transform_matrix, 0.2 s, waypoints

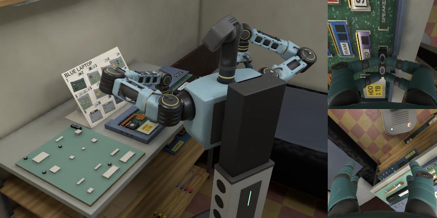R 300 -292 1043, 0 0 -100, 20 98 0, 112, tips 19 -66 131, 19 66 131, -19 66 131, -19 -66 131. L 405 80 852, -1 0 -100, -86 -50 0, 6, tips 19 11 108, 19 -11 109, -19 -11 109, -19 11 108. Base. Camera -769 718 1740, 74 -41 -53, -48 -88 0
right matrix: -0.980 0.198 0.000 0.300 0.198 0.980 0.001 -0.292 0.000 0.001 -1.000 1.043; gripper: 0.112; thumb: 0.019 -0.066 0.131; index: 0.019 0.066 0.131; middle: -0.019 0.066 0.131; ring: -0.019 -0.066 0.131
left matrix: 0.503 -0.864 -0.007 0.405 -0.864 -0.503 0.004 0.080 -0.007 0.004 -1.000 0.852; gripper: 0.006; thumb: 0.019 0.011 0.108; index: 0.019 -0.011 0.109; middle: -0.019 -0.011 0.109; ring: -0.019 0.011 0.108
base: 0.000 0.000 0.000

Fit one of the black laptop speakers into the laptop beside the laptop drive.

right matrix: -0.980 0.198 0.000 0.300 0.198 0.980 0.000 -0.292 0.000 0.000 -1.000 1.043
left matrix: 0.503 -0.864 -0.007 0.404 -0.864 -0.503 0.004 0.081 -0.007 0.004 -1.000 0.850; gripper: 0.000; thumb: 0.019 0.007 0.106; index: 0.019 -0.003 0.103; middle: -0.019 -0.004 0.104; ring: -0.019 0.005 0.104
